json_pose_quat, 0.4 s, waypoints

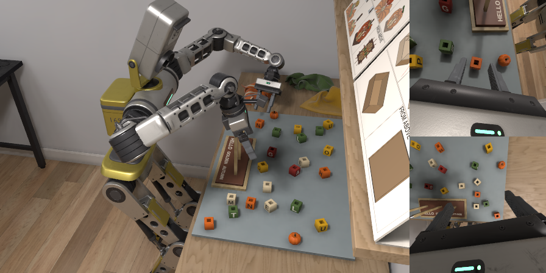R 440 -255 302, 37 8 -93, 21 -98 0, 110. L 432 267 93, -19 -61 -77, -96 30 0, 47. Base. Camera 538 -1213 1027, -19 78 -59, 98 21 -4
{"right": {"position": [0.440, -0.255, 0.302], "rotation": [0.019, -0.976, -0.102, -0.189], "gripper": 0.110}, "left": {"position": [0.432, 0.267, 0.093], "rotation": [0.276, 0.558, -0.756, 0.202], "gripper": 0.047}, "base": [0.000, 0.000, 0.000]}

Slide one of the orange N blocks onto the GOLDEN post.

{"left": {"position": [0.426, 0.247, 0.041], "rotation": [0.280, 0.545, -0.765, 0.196]}}
